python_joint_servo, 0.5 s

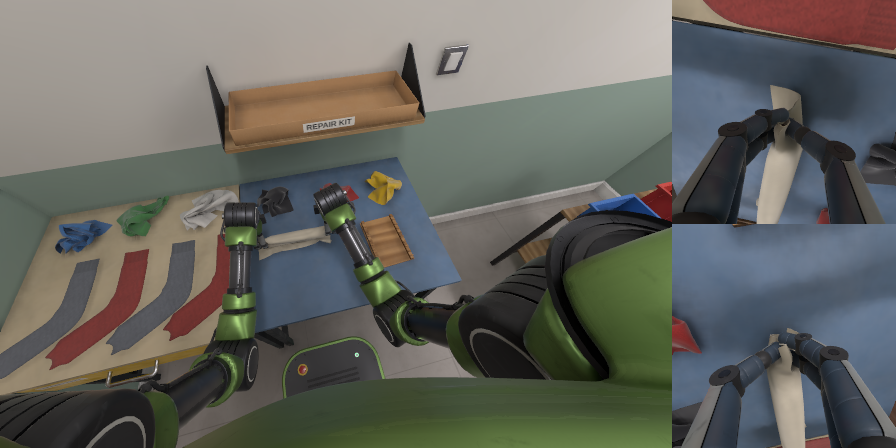R joints -17 9 102 -11 -79 -162, 539 -98 846, -12 0 -99, -99 3 12, 0, tips 0 -8 144, 12 2 146, -12 6 147. L joints -11 8 103 -8 -79 -166, 540 145 846, -12 0 -99, 99 7 -12, 0, tips 0 6 145, 12 -3 146, -12 -7 147. Torso joints 613. Base. Camera 101 -16 1604, 51 -12 -85, -23 -97 0
right.servo_j([-0.295, 0.161, 1.772, -0.186, -1.379, -2.834])
right.gripper.move(0.000)
right.move_thumb(0.000, -0.008, 0.144)
right.move_index(0.012, 0.002, 0.146)
right.move_middle(-0.012, 0.006, 0.147)
left.servo_j([-0.190, 0.139, 1.801, -0.148, -1.380, -2.897])
left.gripper.move(0.000)
left.move_thumb(0.000, 0.006, 0.145)
left.move_index(0.012, -0.003, 0.146)
left.move_middle(-0.012, -0.007, 0.147)
torso.move(0.613)
base.move(0.000, 0.000, 0.000)

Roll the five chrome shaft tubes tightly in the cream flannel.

right.servo_j([-0.268, 0.247, 1.590, -0.170, -1.296, -2.838])
right.move_thumb(0.000, 0.016, 0.131)
right.move_index(0.012, -0.016, 0.136)
right.move_middle(-0.012, -0.013, 0.136)
left.servo_j([-0.174, 0.224, 1.621, -0.142, -1.299, -2.900])
left.move_thumb(0.000, -0.018, 0.130)
left.move_index(0.012, 0.015, 0.136)
left.move_middle(-0.012, 0.013, 0.136)
